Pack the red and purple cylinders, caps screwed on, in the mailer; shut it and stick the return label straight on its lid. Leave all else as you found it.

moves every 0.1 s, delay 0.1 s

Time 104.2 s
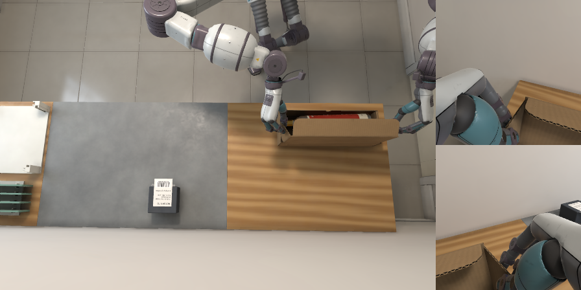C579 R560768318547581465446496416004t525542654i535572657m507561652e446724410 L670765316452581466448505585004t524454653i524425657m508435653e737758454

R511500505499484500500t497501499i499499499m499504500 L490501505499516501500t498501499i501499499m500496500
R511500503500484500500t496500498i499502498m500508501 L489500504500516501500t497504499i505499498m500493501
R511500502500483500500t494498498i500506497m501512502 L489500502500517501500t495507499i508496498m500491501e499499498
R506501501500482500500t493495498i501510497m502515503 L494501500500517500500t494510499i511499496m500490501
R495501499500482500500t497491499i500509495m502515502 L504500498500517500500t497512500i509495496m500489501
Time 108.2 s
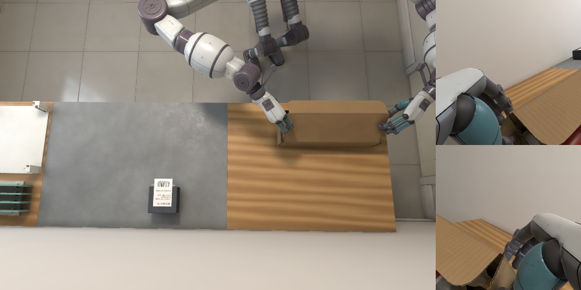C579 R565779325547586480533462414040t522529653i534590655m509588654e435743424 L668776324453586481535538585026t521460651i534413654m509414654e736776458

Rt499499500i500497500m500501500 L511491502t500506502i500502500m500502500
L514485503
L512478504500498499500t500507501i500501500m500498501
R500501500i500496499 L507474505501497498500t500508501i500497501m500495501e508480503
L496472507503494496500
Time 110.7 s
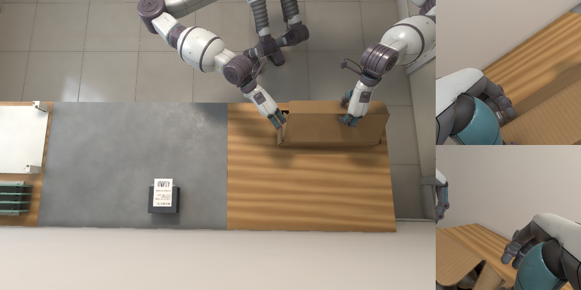C579 R556768327547586480533462414040t521528653i533587655m509589654e432752431 L621764331500600506501494600041t521472653i534412654m509411654e710737424

Lm499502501
R500500499t500501500i500499500m500499500
R502499493501498501500t500504500i500495500m500496500
R506499485503496502500t500505500m500495500
R514500473505493503500i500494500m500495500
R521502462507490504500t500504500i500494500m500495500
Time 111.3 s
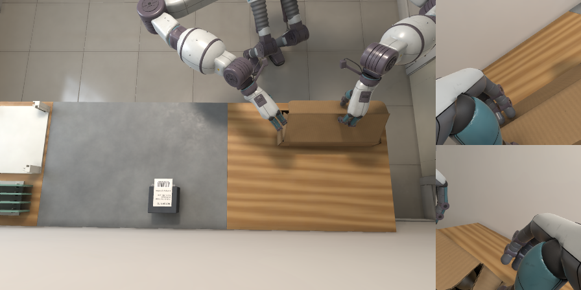C579 R557768324546587485537465414032t522532653i533583655m509585654e435743424 L621764331500600506501494600041t521472653i534411655m508411655e710737424

R529505458508489506500t500503500i500494500m500495500e535440447 Lm501502499
R534509460508489507500t500503500i500494500m500495500e543445446 L501502500
R539515465508489507500t500503500i500494500m500495500e549457446
R542518469507489507500t500504500i500494500m500495500
R546523475506490508500t500504500i500494500m500495500
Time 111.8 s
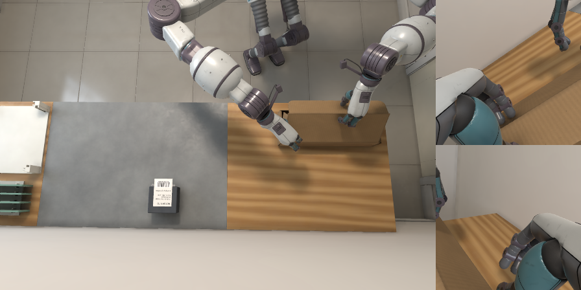C579 R574773304536593507558483420019t522536653i533574655m509577654e459717396 L621764331500600507501493600040t521472653i534411655m509412654e710737424

R548525480506490508500t500504500i500494500m500495500
R549527486506491509500t500504500i500494500m500495500 L500503502498500500500
R548529490505491509500t500504500i500494499m500495500 L500505503494500501500
R545527495504492508500t500504500m500495500 L500509505488500501500
R540526500503493507500t499504500m500495500 L501513506484500500500
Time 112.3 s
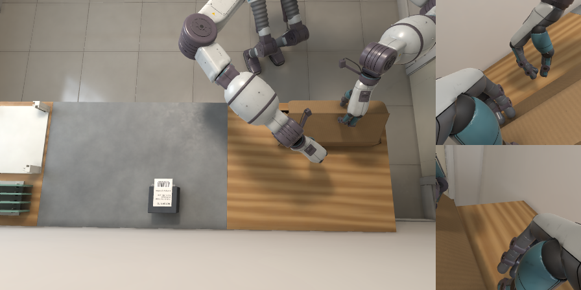C579 R598787297519596523573502431005t522542653i534565655m509570655e489713375 L621765331500600500501500600040t521472653i534411655m509412654e713740426

R531520504502496505500t499504500m500495500 L500515506482500500500m499500500
R520515508501498502500t500505500m500497500 L500515506481500501500e519521516
R510510508t500505500 L500515505482500501500e518521516
R505507507500500500500t500505500 L499516503484500500500
Rt500504499i500498500m500498499 L499516499488500500500m500499500
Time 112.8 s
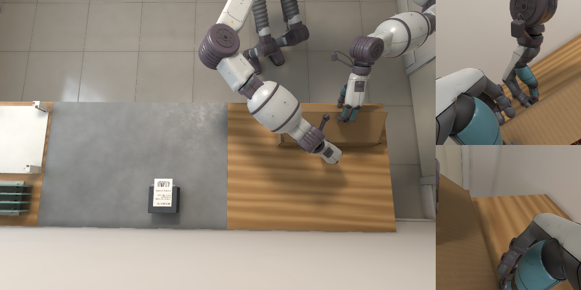C579 R610796300511596527576509436000t521549653i534564654m509565655e498713371 L621771333500595469501531595040t521472653i534411655m509413654e721750433

R501502501t502515494i498492497m499492496 L500517497491501501500
Rt503528487i496486494m498486492 L501517499491501501500
L501517503489500500500
R500501499t503519492i498491496m499492495 L500516507487500500500t501499500
Rt502511496i500495498m500496498 L500514509487500500500i500501500m501500500e508523513
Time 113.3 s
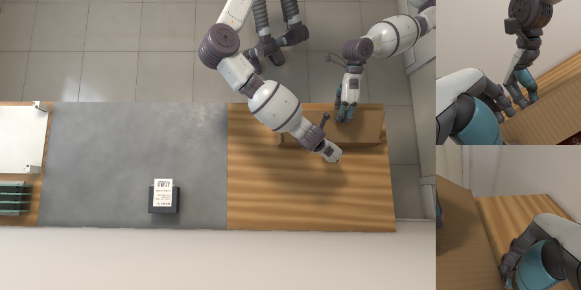C579 R610796301511596527576509435000t521553652i532563654m507561653e498713371 L621778334500588452501548588042t521473653i534411655m509411654e724761438

Rt501503499i501498500m501500500 L500511510494500500500e506512509
Rt500498500i501501500m500502501 L500506510503500500500t501498500e503499503
Rt500498500i500501500 L500504509511500500500i500503500m500503500e501489498
L500506508515500500500t500499500i500505500m500505500e498484494
L500507507515500500500i499505499m499506499
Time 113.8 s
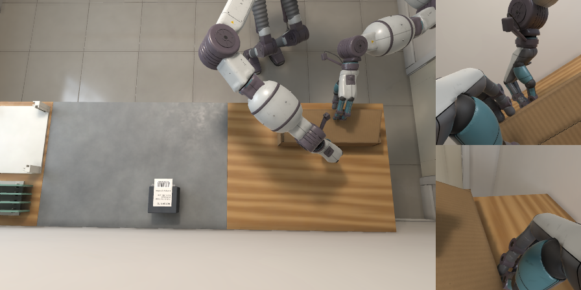C579 R610797300512596527576509435000t521551652i534564654m508564654e498713371 L621782338499588453501547588043t522472653i534409655m510407655e725760439

L500507505512500500500t500501500i499505499m499508498
Ri500499500m501500500 L500506503507500500500
L500505502m500509498
Rt499501500
R500500500 Lm500509498
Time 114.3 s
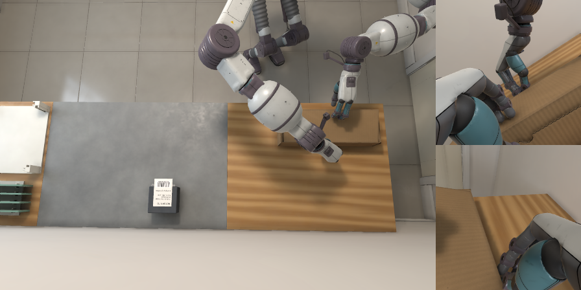C579 R610797300511596527576509435000t521550652i534564655m509563654e498713371 L621784340499593464501536593040t522472653i533413654m509410655e724758438

Ri499499500m500499500 Li500499500
Li500498500
hold
R499500500
Ri500499499
hold
Lm499507498
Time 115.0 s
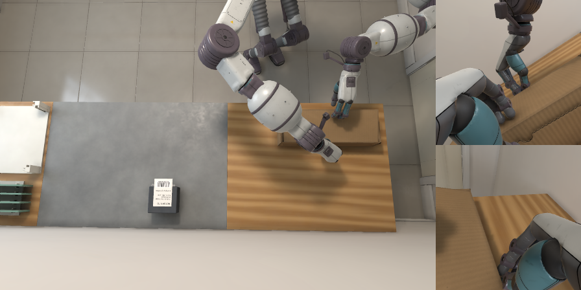C579 R610796300512596527576509435000t521550652i534563654m509563654e498713371 L621784340500593464501536593040t522472653i533412654m509411655e724758438

hold
L500503501m499507498
L500505501502500500500
L500508501504500500500
L500512501505500500500
L500514500505500500500
L500513500505500500500
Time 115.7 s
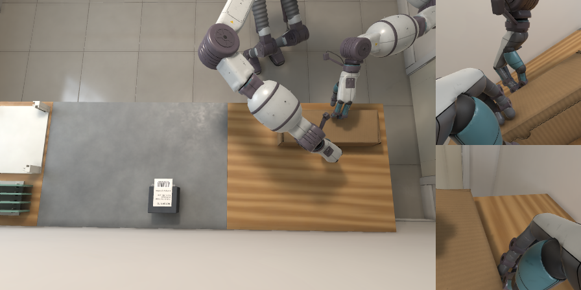C579 R610796301511596527576509435000t521550652i534563654m509563654e498713371 L621786341500595468501532595040t522472653i533412654m509413654e724758437

L500511501m500505499
L500508501m500504500
L501506501e501499501
Lm501502500
L500505500
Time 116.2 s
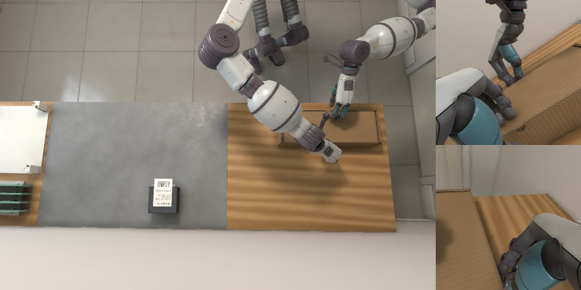C579 R610796301511596527576509435000t521550652i534563654m509563654e498713371 L621789341500596471501529596039t522472653i533412654m509414654e724758437

Lm500502500
Lm500501501
R500500499t499500500i499500500m500501500 L500503500t500498500i500501500m500502501
R500497498t499491501i501510501m501510501 L500501500t500495500i500504500m500503501
R498494495499500500500t499477502i501524502m501521502 L500497500m500504501
R493491492498501500500t500471500i502532501m500525500 L500491501t500495500i500504500m500505500
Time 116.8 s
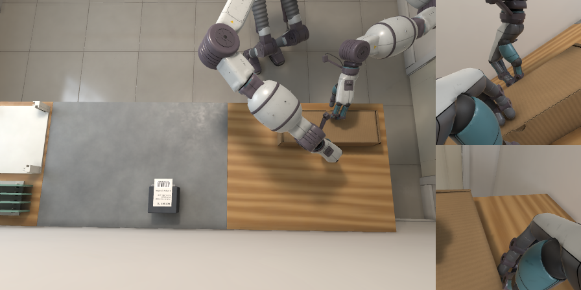C579 R610796300511596527576509435002t520546653i534568655m509568654e498713371 L621789341500596471501529596035t522470653i533414654m509415654e723758437

R484490490496503500500t500477500i499522500m500520500 L501484501501501500500t500496500i500504500m500505500
R472490489494506500500t501483499i499512498m500515499 L504480499502503500500t500496500i500504500m500505500
R461491489492508499500t501490500i499503499 L507482495502506499500t499496500i500504500m500505500e506485504
R452494490491509499500t501498500 L511487490503509499500t499496500i500504500m500505500e509485507
R447498491490509499500t501502500 L514491486504512499500t500496500i500504500m500505500
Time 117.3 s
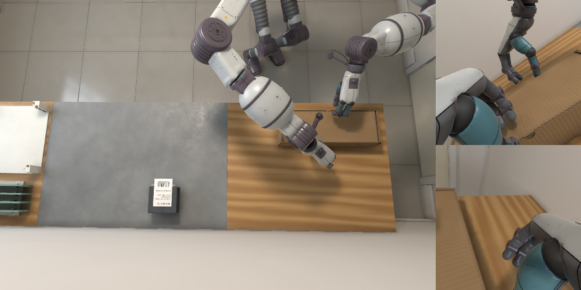C579 R597791294514598516570501428059t521517653i534596654m509596654e486710378 L623781340499596474507526596021t522463653i533420654m509423655e726752438

R446500493490508500500 L517494482505515498500t500496500i500504500m500505500
R446499494491508500500 L519495479505516498500t500496500i500504500m500505500
R445499495492508499500 L520495478505516498500t500496500i500504500m500505500
R444499496492508499500 L519496479504517499500t500496500i500504500m500505500e502491502
R444500497492508500500 L518496479504517499500t500495500i500504500m500506500
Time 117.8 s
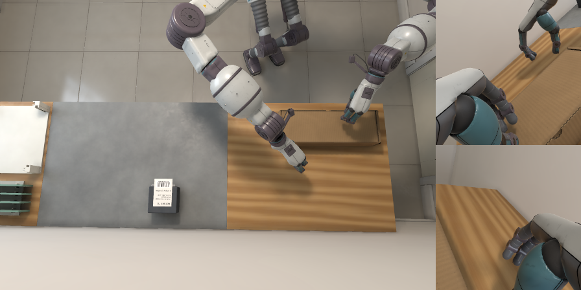C579 R568790290517598497558487419057t521519653i534596655m509596654e464712393 L632778330498599483534517592009t522458653i533426654m509430655e728747440

R445499497493507500500 L519496479505516498500t500495500i500504500
R445500497493507500500 L519497479505516498500t500495500i500505500
R444500497493507500500 L519497478505516498500t500495500i500505500
R444500498493507500500 L518496478505516498500t500496500i500505500
R444500498493507499500 L517496479504516498500t500495498i500502499m500503498e482495482
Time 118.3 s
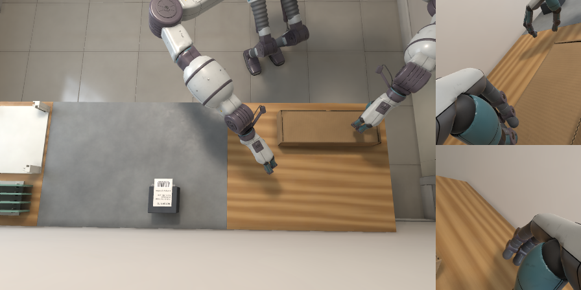C579 R539790287517597481546475415057t521519653i534596655m509596654e446724409 L642776320497600493561508579000t522451653i533433655m509435655e722746434

R445500497493507499500 L515497482504515498500t501483494i499508497m499508496e482497484
R445500497494507500500 L513497485503512498500t503474489i497512495m498512493e483497485
R445500497494507500500 L509498490502508498500t502481493i498508497m499509496
R445500498493507500500 L506499494501505499500t501490496i499504498m500505497
R445500498493507499500 L503499497t500498499i500501500m500501500
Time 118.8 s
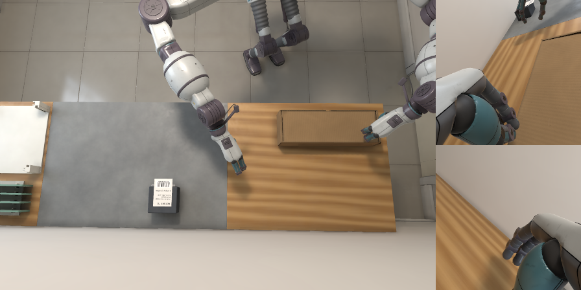C579 R510790285515593467535464414057t521519653i534596655m509596654e434747426 L649775312499600499577501564000t522446652i533436654m509437654e715744428

R445500497493507499500e492535524 L501500499t500501500i500499500m499500500
R445501495493507500500 Li500499500m499500500
R445501495493507500500
R445500494493508499500
R446501493493508499500 Li500501500
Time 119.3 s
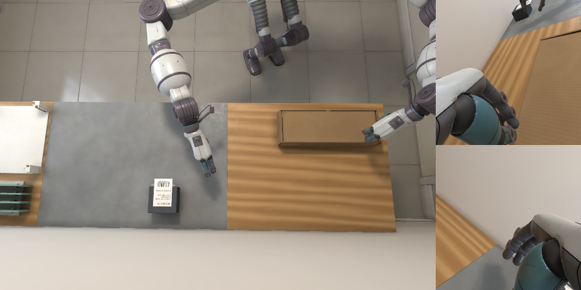C579 R484789282512588455525453415057t521519653i534596655m509596654e432760436 L650775312499600499577501563000t522448652i534434654m508436654e715744428

R446502491493508499500
R447501488492509500500e500510507
R448501485491510500500e501507501
R452502483491510499500e502505498
R458502482492510499500
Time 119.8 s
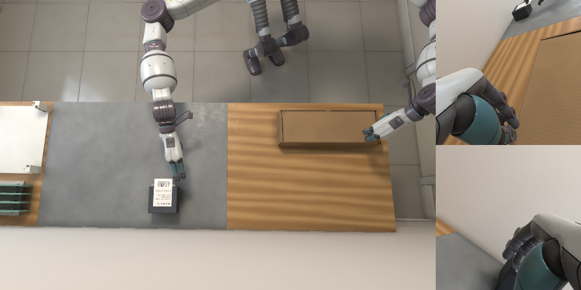C579 R452789275506580441509440420057t521519653i534596655m509596654e432768440 L650775312499600499577501563000t522448653i534434654m508436654e715744428

R467502482493509500500
R478501486494506500500 Lt500498500
R487501490496504500500 L500500500
Lm501501500
hold
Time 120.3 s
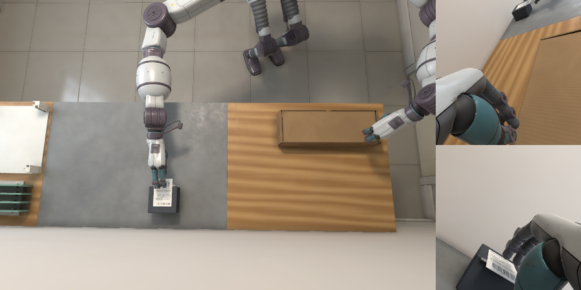C579 R439790267500574433500433426056t521519653i534596655m509596654e434771436 L650775312499600499577501563000t522448653i534434654m508436654e715744428

R500500500
Lt499499499
hold
hold
R500500498t500502500i500498500m500498500
R500500495t500505500i500495500m500495500
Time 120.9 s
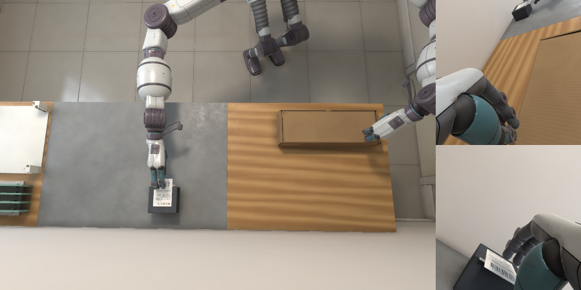C579 R439790267499574433500433426056t521519653i534596655m509596654e434771436 L650775312499600499577501563000t522449653i534434654m509436655e715744428

R500501492
R500501490t500504500i500495500m500495500
R500501489t500504500i500495500m500495500
R500501490i500495500m500495500
R500501492t500503500i500495500m500495500
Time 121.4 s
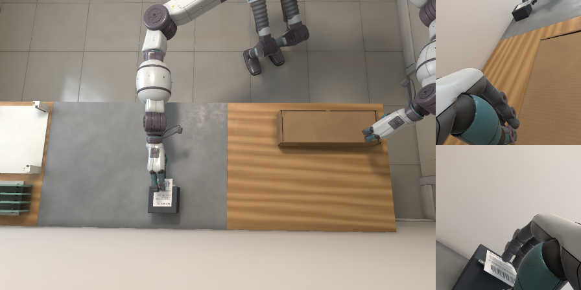C579 R439791262500574433500433426043t522525653i534588655m509589654e435766431 L650775312499600499577501563000t522449653i534434654m509436655e715744428

R500501494t500504500i500495500m500495500
Rt500504500i500495500m500495500
R500499500t500504500i500495500m500495500
R499500502t500504500i500495500m500495500
R500500503t500504500i500495500m500495500
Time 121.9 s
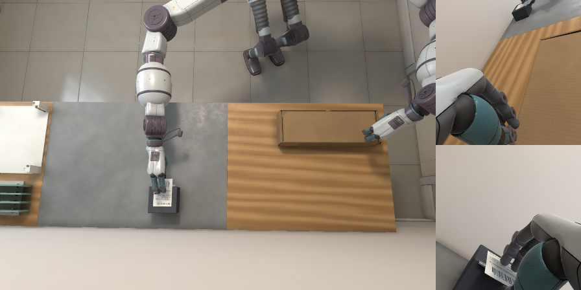C579 R439791260499574433500433426030t522530653i534581655m509581654e435765430 L650775312499600499577501563000t522449653i534434654m509436655e715744428

Rt500504500i500495500m500495500
R500500502t500504500i500495500m500495500
R500499502t500504500i500495500m500495500
R500499503501500500500t499505500i500495500m500495500
Rt499505500i500495500m500495500
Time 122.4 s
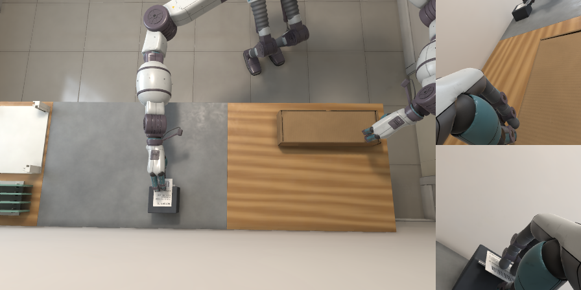C579 R439791261499574433500433426017t522536653i534573655m509574655e435766431 L650775312499600499577501563000t522449653i534434654m509436655e715744428

R500499502t500505500i500494500m500495500
R500499502t500505500i500494500m500499500
R500499502t500505500i500499500
R500499502t500505500
R500499502t500505500i499500499
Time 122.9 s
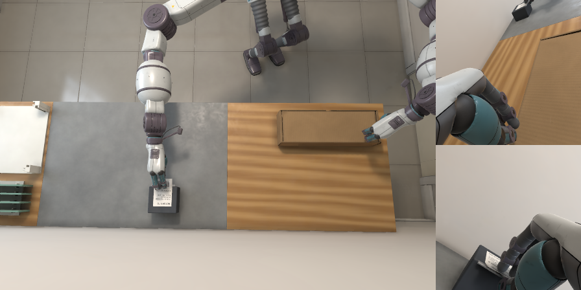C579 R439790263499575433500433425006t521543653i534569656m509570655e434767432 L650775312499600499577501563000t522449653i534434654m509436655e715744428

R500499502t500505500
Rt500505500
R500499500t500502499i500498499m500499499
R500499500t500505498i499495498m499496498
Rt501509496i499492497m499494497
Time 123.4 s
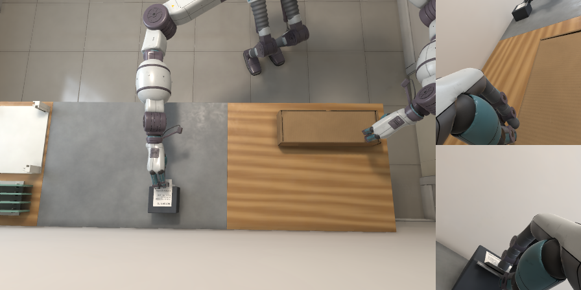C579 R439789263499575433500433425001t522549653i534570655m509570654e434767432 L650775312499600499577501563000t522449653i534434654m509436655e715744428

Rt501512495i498492497m499493497
R500498500t501511496
R500496500i498492498
R500492499m500495498
R500489497t501509497
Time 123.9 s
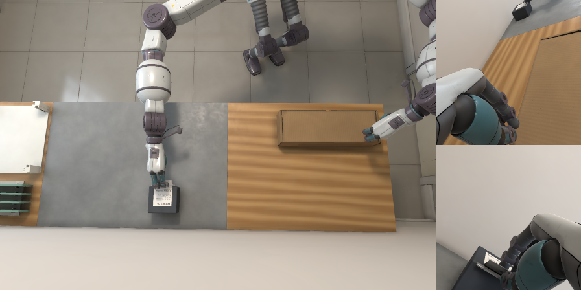C579 R439788263499575433500433425000t521552652i533568655m509568653e434765432 L650775312499600499577501563000t522449653i534434654m509436655e715744428

R500485496i499493497
R500482495
R500480494
R500480493t501505499i499497499m499498499
R500478493
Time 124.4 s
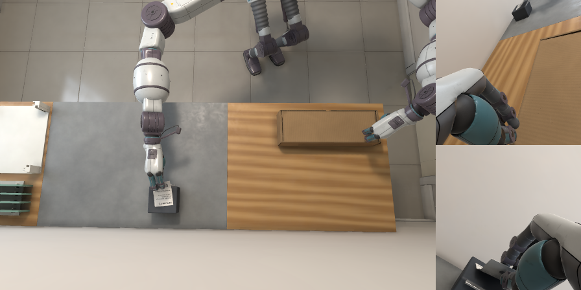C579 R439780260499575433500433425000t521552652i534566654m509568653e434757429 L650775312499600499577501563000t522449653i534434654m509436655e715744428

R501478493
R501476494
R502474496499500500500
R509475500
R518479505t500505498i499495498m500497499
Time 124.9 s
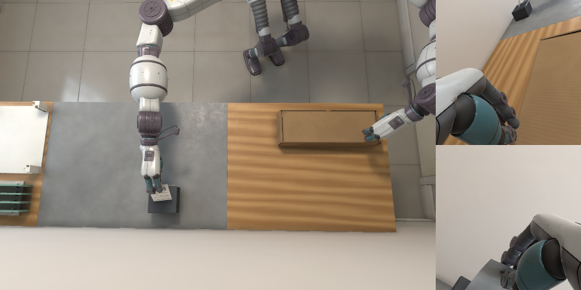C579 R440767257499574433500433426000t521552652i533567654m508568654e434751426 L650775312499600499577501563000t522449653i534434654m509436655e715744428

R530485510
R539491514
R546496516t500506498
R550500517t500507497i499495498m500496498
R552501517t501509497i499494498m500495498e502519504
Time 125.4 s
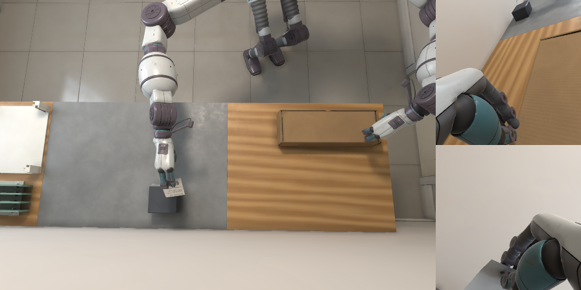C579 R459761264499574433500433426000t521551652i533566654m508568654e435764429 L650775312499600499577501563000t522449653i534434654m509436655e715744428

R552501517
R552500517
R552499517
R552499517
R552499517
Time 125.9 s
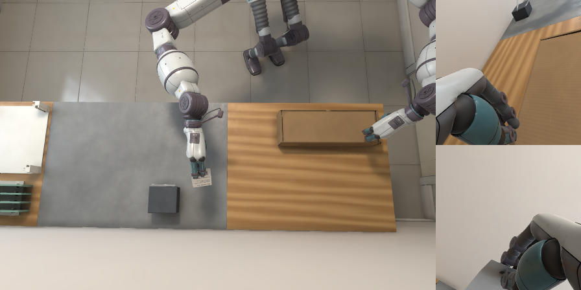C579 R486761273499574433500433426000t521551652i533566654m509568654e437770428 L650775312499600499577501563000t522449653i534434654m509436655e715744428

R552498517
R552498517e502486489
R551498517
R549498517e502476486
R543499515e508497484
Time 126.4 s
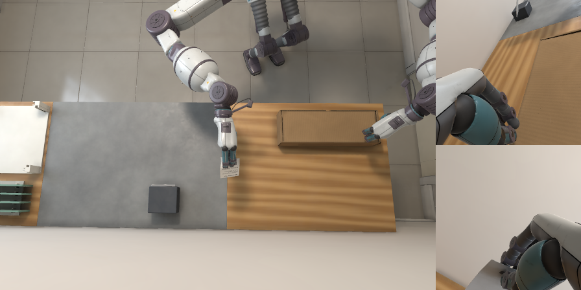C579 R513760283499574433500433426000t521552652i533566654m509568654e438764422 L650775312499600499577501563000t522449653i534434654m509436655e715744428

R537498512e516527483
R535500511e522539481
R539500512t500508498i499495498
R547499515t500505499i499497499m500497499
R552498517
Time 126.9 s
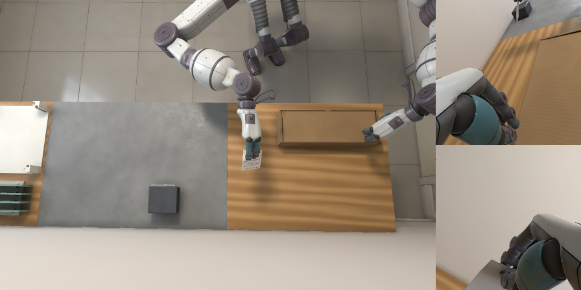C579 R534760290500574433500433426000t521551652i533566654m509568654e450779412 L649775312499600499577501563000t522449653i534434654m509436655e715744428

R553499518i499496499m500496498
R552500518t500507497i499495498e537525471
R552500517t500509497i499494498m499495498e538522472
R551501517m499495497
R552502518t500510497m499494497
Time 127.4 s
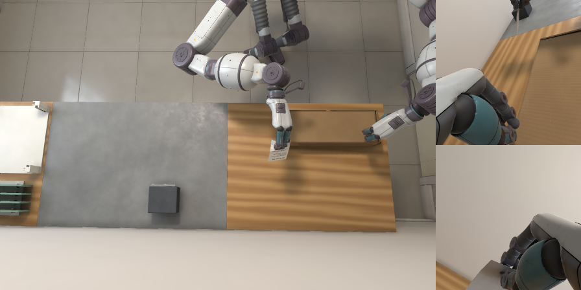C579 R562759300500574432500432426000t521551652i533566654m509568654e470793397 L650775312499600499577501563000t522449653i534434654m509436655e715744428

R552503518i499494498
R552503518t500508497m500495498e547515476
R551504517t500510497e546512478
R551505518e548512481
R551507518m500494497e549513484
